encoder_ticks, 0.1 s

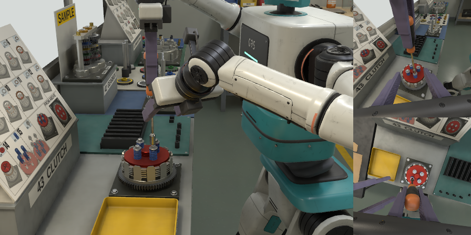R joints 118 2 -85 76 -64 102 -98, 400 52 282, 0 0 -100, -7 -100 0, 29. L joints 85 80 -73 130 -59 52 -29, 384 131 224, 22 -77 -60, -96 -28 0, 65. Torso joints 357. Base. Camera 484 970 549, -14 -92 -37, -99 15 0
3392,2068,1083,2913,1323,3206,937,29,3019,2955,1223,3523,1379,2645,1714,65,357,0,0,2048

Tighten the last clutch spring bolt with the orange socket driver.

3387,2070,1080,2920,1320,3201,941,0,3019,2955,1223,3523,1379,2645,1714,65,357,0,0,2048
